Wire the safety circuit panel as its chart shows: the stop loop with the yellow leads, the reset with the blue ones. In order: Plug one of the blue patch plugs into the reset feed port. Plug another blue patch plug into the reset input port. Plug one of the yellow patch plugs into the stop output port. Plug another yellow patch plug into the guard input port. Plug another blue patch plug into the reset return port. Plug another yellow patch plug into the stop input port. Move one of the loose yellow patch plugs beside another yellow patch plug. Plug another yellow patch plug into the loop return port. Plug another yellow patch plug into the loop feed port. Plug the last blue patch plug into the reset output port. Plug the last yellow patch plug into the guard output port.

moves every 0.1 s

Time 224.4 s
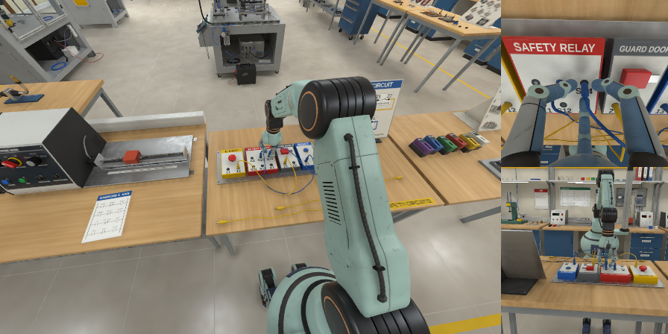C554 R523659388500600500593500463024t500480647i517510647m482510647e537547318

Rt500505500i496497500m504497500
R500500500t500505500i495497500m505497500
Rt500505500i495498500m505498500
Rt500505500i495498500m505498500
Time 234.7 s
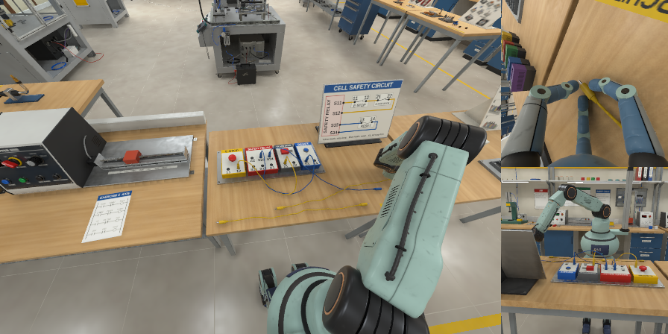C554 R683675362574567509434574492018t500482646i516506645m484506645e600566315

Rt500510496i488496495m512496495
R501505500t500506497i492499497m508499497
Rt500505498i492499497m508499497
Rt500504498i491499496m508499496
hold
R500502500
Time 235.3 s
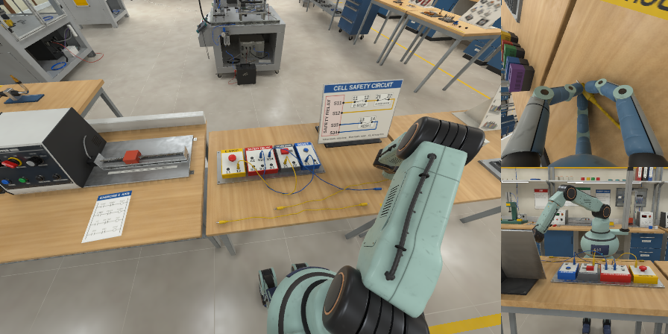C554 R683676362574567509434574492008t500489643i512503643m488503643e600567315

R500496500
R500490500t500503499m509499497
R500486500i491499496
R500487500t500501500
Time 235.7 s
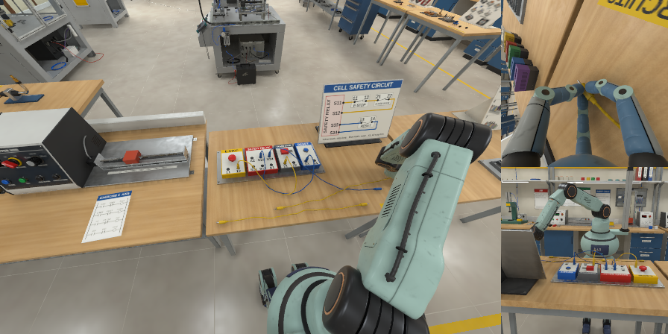C554 R683671362574567509434574492007t500490643i512504643m488504644e599564314

R500487500i490498496m510498496
R500487500m510498495
R501491500
hold
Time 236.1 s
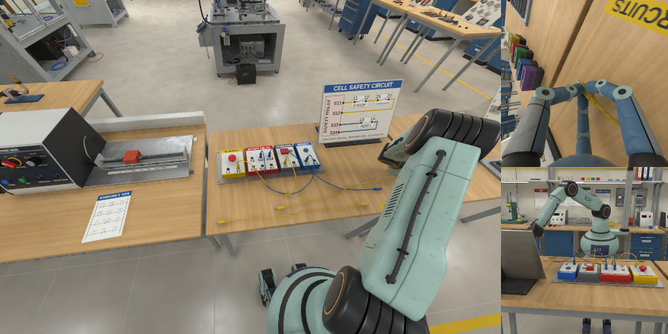C554 R683667362574567509433574492007t500490643i512503644m488504644e598561313

hold
hold
R499491500500499503500
R499481500499497507500m510499495
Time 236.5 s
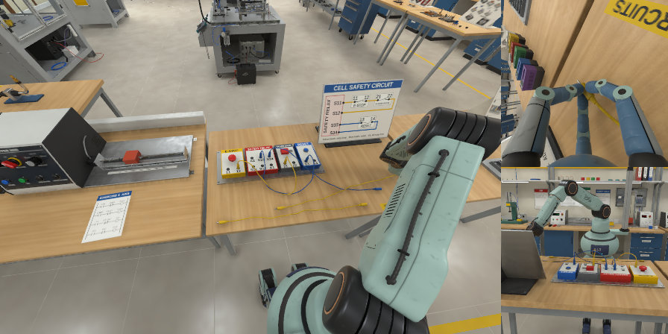C554 R683665362571569510431572491007t500490643i512503644m488504644e598559312

R499471499498496511500
R498465499498495513500
R497460500497494514500i489499495
R494461500497494515500
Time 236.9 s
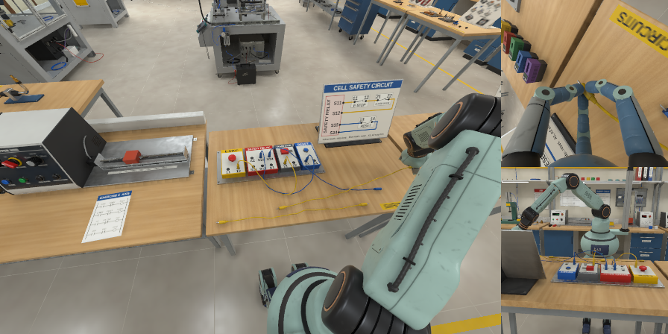C554 R681650362556582511420557483007t500490643i512504644m488504644e598548305

R483464501496492517500
R470469503496490517500t500499500m511498495
R458478504496490514500
R450488504496491511500
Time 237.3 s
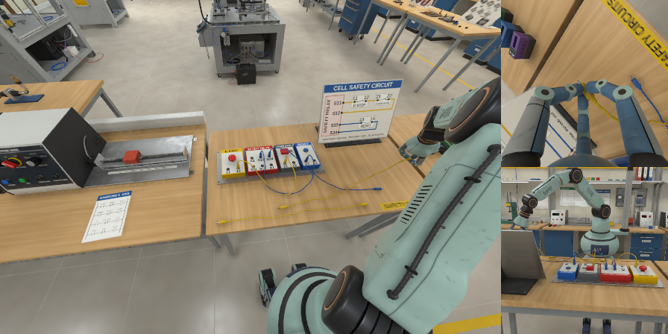C554 R666639363536592513413538469008t500490643i512504644m488504644e593539300

R447495503496491509500t500503499i491498496m508498496
R445498503496491509500
R444499503496491509500
R445498503496492508500m509498496
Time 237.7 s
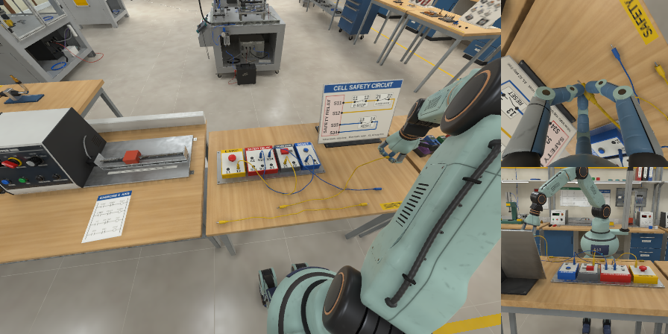C554 R643637365523596512414526455007t500491643i512504644m488504644e584532298

R444498503495491508500
R444498503495491508500
R445498503495491508500t500501499
R445498503495491507500
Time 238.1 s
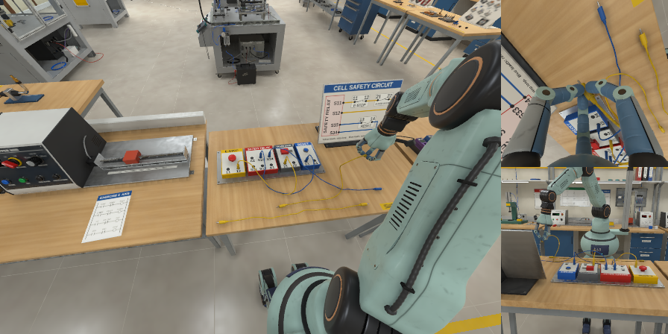C554 R619636366512599508419514443007t500491643i512504644m488504644e575528298

R446499503495492507500
R445499503495492507500
R445498504494491507500
R445498504494491507500
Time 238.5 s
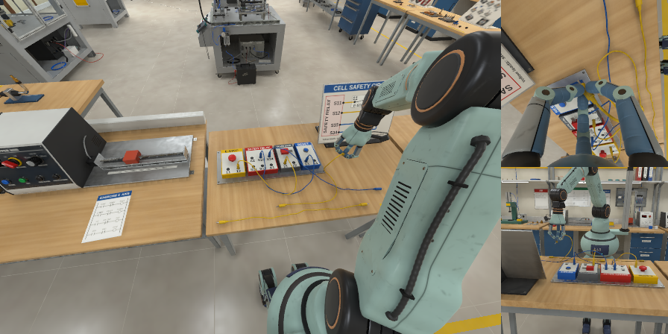C554 R595635367502600501426502432007t500491642i512504644m488504644e568526298

R445499504494492507500
R446499503493494507500m510499495
R445499503493497507500
R446500504493500508500
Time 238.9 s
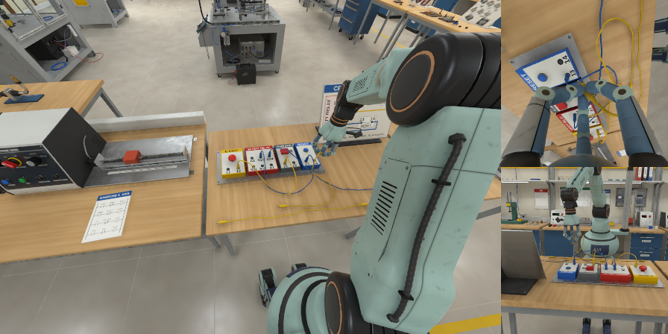C554 R571635368493599492432489428007t500491642i512504644m488504644e560527301

R446502504492504509500i490499495
R447503505491507509500
R446503504491509510500
R446503504492511511500t500500501
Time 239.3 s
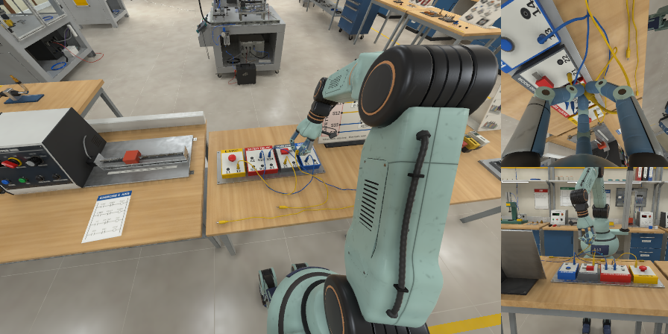C554 R547636369479596481427471438006t500491642i512504644m488504644e555531306

R447503504492511511500
R447503504492511511500
R447504504493511511500t500501499
R447506503494511512500
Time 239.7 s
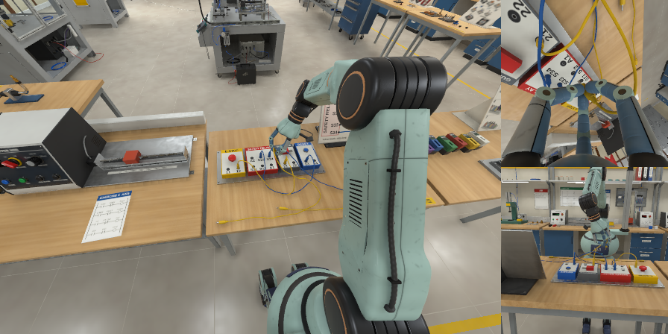C554 R523637371461589475424454453006t500491643i512504644m488504644e550536311

R452515503494511512500
R458526503494510512500
R470534503495509511500
R481536501496507509500
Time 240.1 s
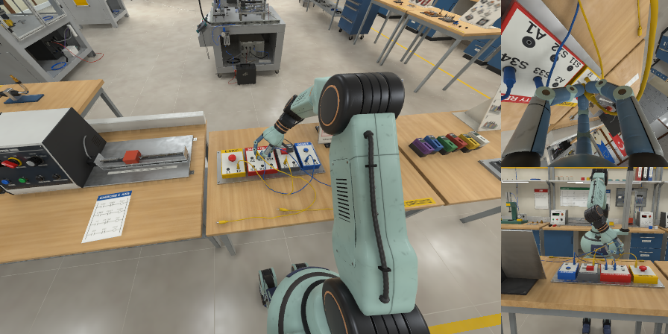C554 R507648372444579474428439468006t500491643i512504644m488504644e546544317

R490531500497505507500i490500495
R495524500499503505500
R498513500500502503500
R500505500
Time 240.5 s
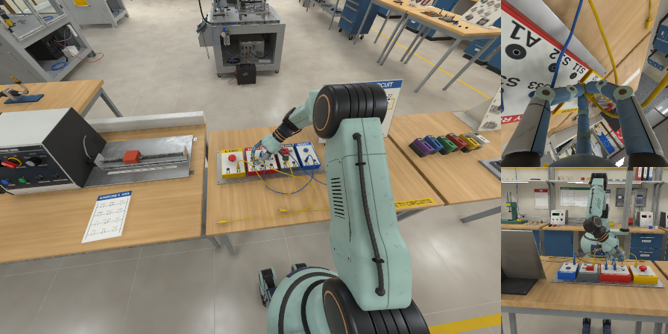C554 R504656372438575475431434472006t500491642i512504643m488504644e546551322

Rt500502499i490497496m510497496
hold
hold
Rt500502499
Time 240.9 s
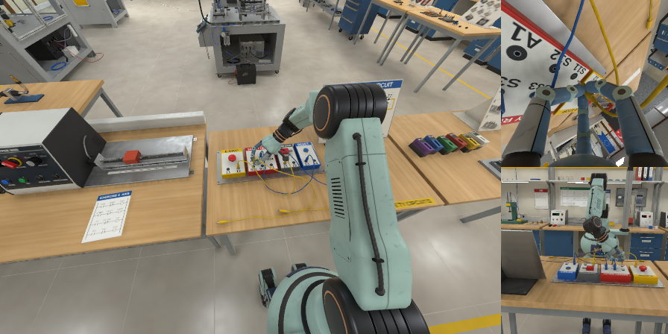C554 R504656372438575475431434472006t500492642i512503644m488504644e546551322

Ri489497495
Rt500503500
Rm511497495
hold
